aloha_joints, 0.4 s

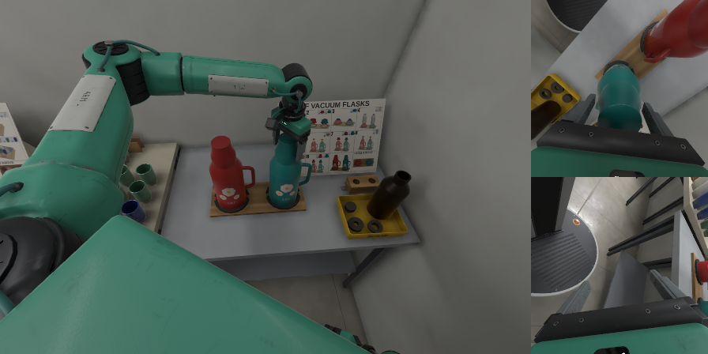R joints -34 8 -11 123 -133 82 -153, 218 -60 -6, -5 73 -68, 32 65 69, 110. L joints 93 41 -100 97 -88 82 -145, 608 207 260, -1 1 -100, 35 94 0, 87. Torso joints 728. Base. Head 27 50. Camera 122 36 734, 57 29 -77, 45 -89 0
[1.629, 0.713, -1.750, 1.694, -1.544, 1.436, -2.522, 0.79, -0.586, 0.134, -0.196, 2.142, -2.317, 1.422, -2.674, 1.00, 0.728, 0.000, 0.000, 0.000, 0.470, 0.872]

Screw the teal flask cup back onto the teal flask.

[1.624, 0.711, -1.767, 1.692, -1.550, 1.415, -2.017, 0.79, -0.585, 0.134, -0.196, 2.136, -2.317, 1.418, -2.678, 1.00, 0.730, 0.000, 0.000, 0.000, 0.469, 0.872]
